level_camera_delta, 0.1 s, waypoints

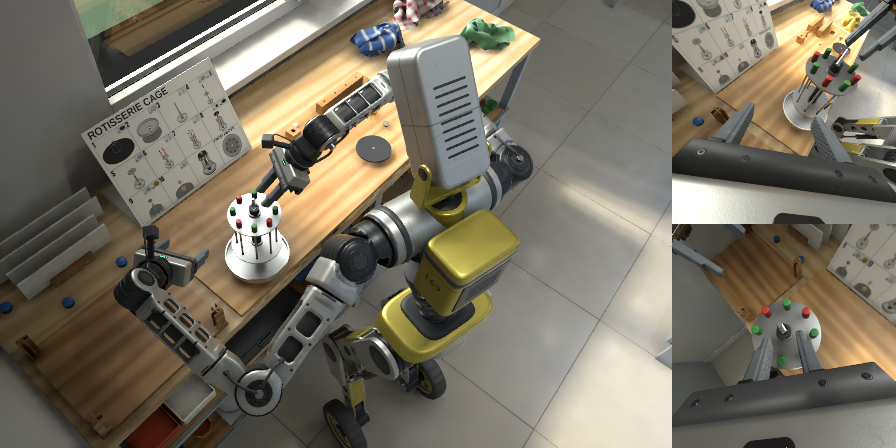R -98 1001 790, -58 79 -21, -34 0 94, 33. L -261 1024 649, 21 57 79, 97 0 -25, 80. Base. Camera 1276, 5 81 58, 100 -7 0

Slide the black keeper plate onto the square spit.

R516477505500500500500 L500499500500501500500 B500500500
